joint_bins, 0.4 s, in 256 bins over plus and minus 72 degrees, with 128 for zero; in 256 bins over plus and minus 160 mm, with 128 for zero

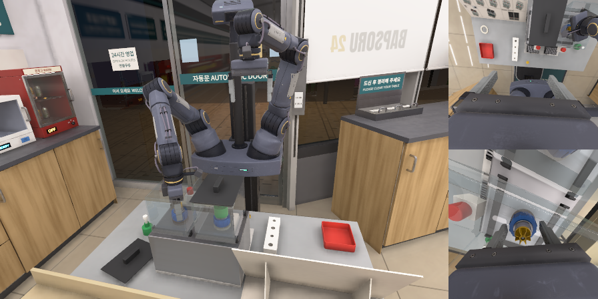R joints -6 53 9 79 -33 57 -86, 560 -104 932, 0 0 -100, 88 47 0, 69. L joints -26 15 3 67 -19 106 25, 421 148 1310, 0 0 -100, 0 -100 0, 110. Torso joints 575. Base. Camera 1234 288 1460, -89 -27 -37, -26 96 -7

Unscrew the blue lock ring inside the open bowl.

117 128 110 128 144 124 200 159 128 128 128 128 128 128 128 255 128 128 128 128
